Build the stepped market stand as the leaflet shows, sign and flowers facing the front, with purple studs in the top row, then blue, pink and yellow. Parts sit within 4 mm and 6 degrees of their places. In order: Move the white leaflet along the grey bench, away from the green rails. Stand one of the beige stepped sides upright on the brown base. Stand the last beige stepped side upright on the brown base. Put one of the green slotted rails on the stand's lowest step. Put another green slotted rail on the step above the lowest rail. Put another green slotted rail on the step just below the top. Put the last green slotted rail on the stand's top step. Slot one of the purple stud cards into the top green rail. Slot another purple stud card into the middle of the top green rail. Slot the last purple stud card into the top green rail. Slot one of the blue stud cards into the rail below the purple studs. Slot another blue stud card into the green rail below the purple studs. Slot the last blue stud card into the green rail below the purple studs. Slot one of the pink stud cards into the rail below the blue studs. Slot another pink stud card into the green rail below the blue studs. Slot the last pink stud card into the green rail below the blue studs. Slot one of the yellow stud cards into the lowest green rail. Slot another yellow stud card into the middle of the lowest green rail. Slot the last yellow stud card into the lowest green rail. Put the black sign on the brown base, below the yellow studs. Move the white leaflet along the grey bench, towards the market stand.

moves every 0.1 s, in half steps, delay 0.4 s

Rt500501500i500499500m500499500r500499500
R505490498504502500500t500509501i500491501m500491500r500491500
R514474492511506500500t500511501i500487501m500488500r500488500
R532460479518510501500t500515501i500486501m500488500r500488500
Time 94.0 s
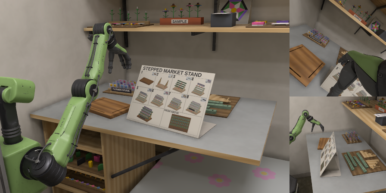C517 R465567595500600500557500582096t515488623i521606624m504606625r487607622e437575531

R552456465521516504500t500513500i500488500m500488500r500488500
R569460449524522509500t500513500i500488500m500488500r500488500
R575462438525528513500t500513500i500489500m500488500r500488500
R573464429524528513500t500512500i500488500m500488500r500488500
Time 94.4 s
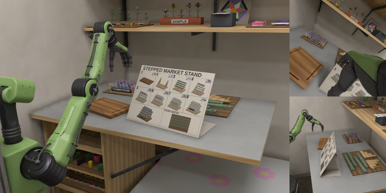C517 R467563594500600505559495581084t515497624i521595625m504597625r488597622e438574530

R568458423520526515500i500495500m500490500r500494500
R564450423521522512500t500502500i500495500m500495500r500495500
R564444427523516503500t500502500m500497500r500497500
R568448432524512496500t500502500i500496500r500497500
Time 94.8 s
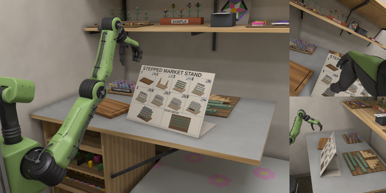C517 R482554583496597524573487567053t515513624i521580626m504582625r488582622e446574525

R571454435525512491500t501511498i500492499m500496499
R564462443522512490500t500503500i500498500m500499500
R552472455518510492500t500499500i500502500
R536482468512508492500
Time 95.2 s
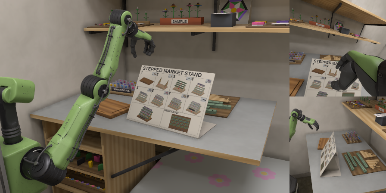C517 R497542567495591540583481553041t515518624i521574626m504575625r488576622e452568512

R521490479506506495500i500503500
R511496491504502498500
R503498497t500499500
R499500498
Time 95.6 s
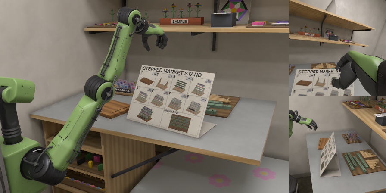C517 R510535556504584554585469542035t515522624i521572625m504573625r488575622e457567504

hold
hold
hold
B501500501
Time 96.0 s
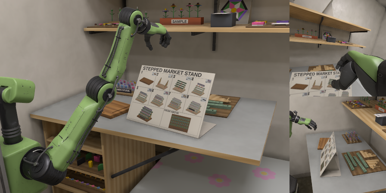C517 R512534554506583556586467540038t515520624i521574625m504573625r488575622e459567503

B505500509
B512500523
R501502506 B521501539
R499502509 B528501552
B534502561
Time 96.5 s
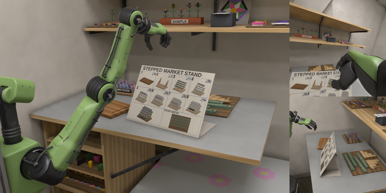C517 R512534554506583556586467540039t515520624i521574625m504573625r488575622e459568503

B537502568
B539503571
R498500502 B538503570
B536502565
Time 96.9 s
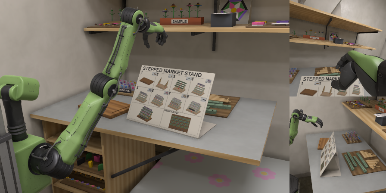C517 R508534576500583556581467549039t515520624i521574625m504573625r488575622e461567520

B532502556
B526501547
R500500496 B519501534
B511500519
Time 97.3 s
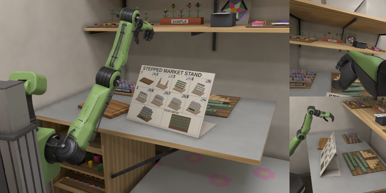C517 R493534620488583555568467565039t515520624i521574625m504573625r488575622e458567554

R502498494 B502500508
R502498494 B495500508
B488500518
B482500530
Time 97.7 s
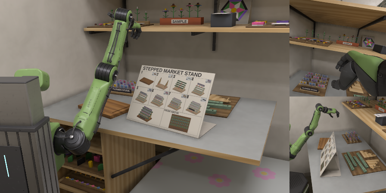C517 R477534647481583552558467574039t515520624i521574625m504573625r488575622e453568577

R496498500 B476499541
B471499550
R496498499 B466498557
R498500500 B462498564
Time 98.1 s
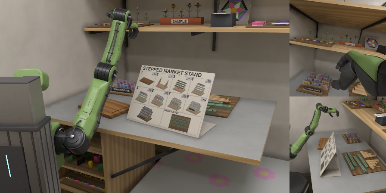C517 R473534648479583552556467576039t515520624i521574625m504573625r488575622e451568578

B459498569
B456497574
B454497578
B452497579
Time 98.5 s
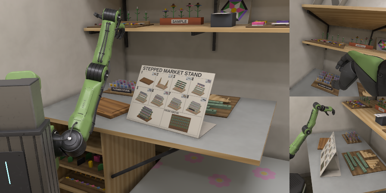C517 R452534648471583548544467583039t515520624i521574625m504573625r488575622e441567575

R500500500 B452497579
B453496579
B455496577
B457497571
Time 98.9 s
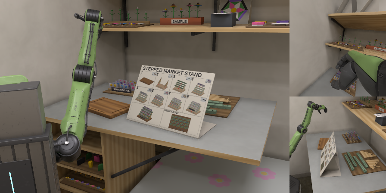C517 R421534642462583541525467591039t515520624i521574625m504573625r488575622e426568569

B460497564
B464498559
R500500500 B469498551
R501500501 B474498543
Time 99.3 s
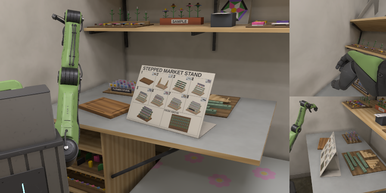C517 R389534628453583530502467594039t515520624i521574625m504573625r488575622e412568558

B479499534
R501500502 B485499523
B492499513
R501502502 B496499502
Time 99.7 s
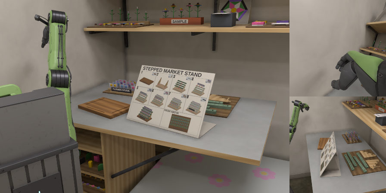C517 R369534612448583521485467593039t515520624i521574625m504573625r488575622e404568547

R501502502 B493499489
B485500473
R508496497 B476500456
B469501443
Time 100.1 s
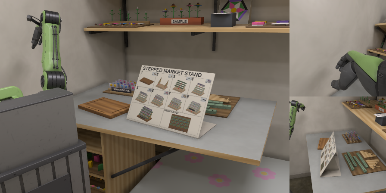C517 R362534604447583517478467592039t515520624i521574625m504573625r488575622e401568542

B464502433
R501498499 B461502427
R503498497 B460502427
B462502431
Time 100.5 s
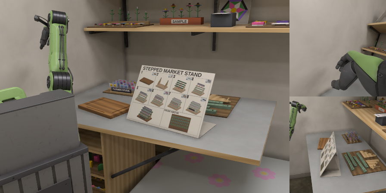C517 R377534603448583521484467593039t515520624i521574625m504573625r488575622e412568538

R497502500500502500500 B466502437
B472502448
R496502502 B480501462
R493500503 B489501480
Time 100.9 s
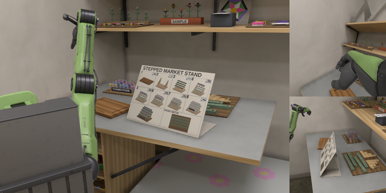C517 R420534592453583531503467594039t515520624i521574625m504573625r488575622e441567521

B499500490
R493504505 B510500484
R498504503 B521500468
B529499453
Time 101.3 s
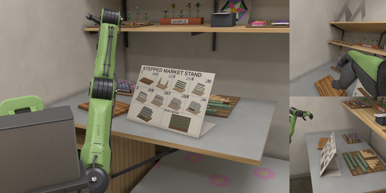C517 R450534577458583538518467592039t515520624i521574625m504573625r488575622e460568506

R504500502 B535499442
R504498500 B537499438
R502500501 B534499441
B529499449
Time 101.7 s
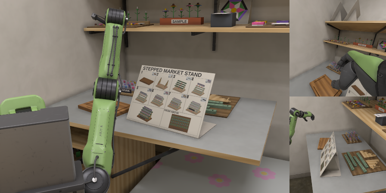C517 R459534579461583541524467591039t515520624i521574625m504573625r488575622e464569507

B521500463
R496498499 B510500481
hold
R497496497
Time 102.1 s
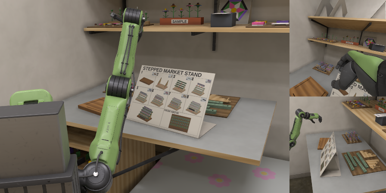C517 R484534585469583547540467585039t515520624i521574625m504573625r488575622e476568512

hold
hold
hold
hold
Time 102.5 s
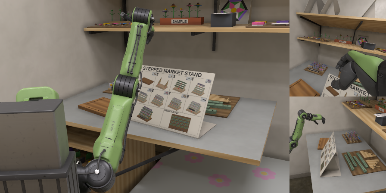C517 R494534585472583549546467582039t515520624i521574625m504573625r488575622e481568513

R500500500500500500500 E496502
E477510
E447525
E413540
E387552
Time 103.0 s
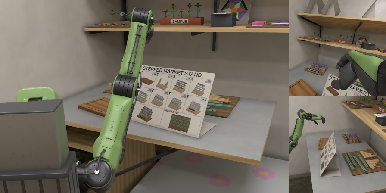C517 R493534585472583549546467582039t515520624i521574625m504573625r488575622e481568513

E375558
E381556
E403545
E437529
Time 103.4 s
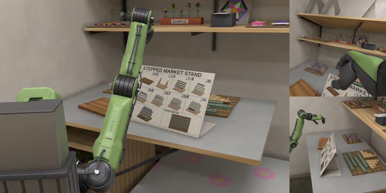C517 R493534585472583549546467582039t515520624i521574625m504573625r488575622e481568513

hold
hold
hold
hold
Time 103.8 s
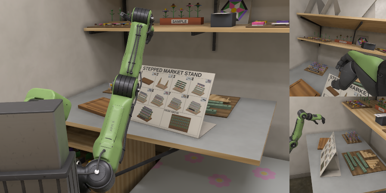C517 R493534585472583549546467582039t515520624i521574625m504573625r488575622e481568513

hold
hold
hold
R500494500e500494500
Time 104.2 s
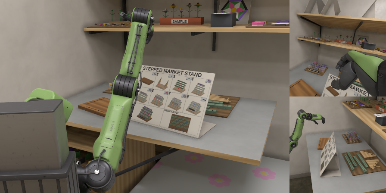C517 R494534585472583549546467582039t515520624i521574625m504573625r488575622e481568513

R500482500e500484500
R499468498e500470500
R497456499e499456496
R498448501e500444486
R500446500e501444484
R500448500e500450490
R501452502e499454496
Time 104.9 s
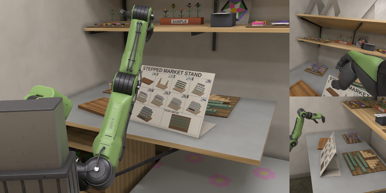C517 R494530585472583549546467582039t515520624i521574625m504573625r488575622e481565513

R499452503e501454497
R500452500e501454497
R500454500e500456500
R500454500e500458500
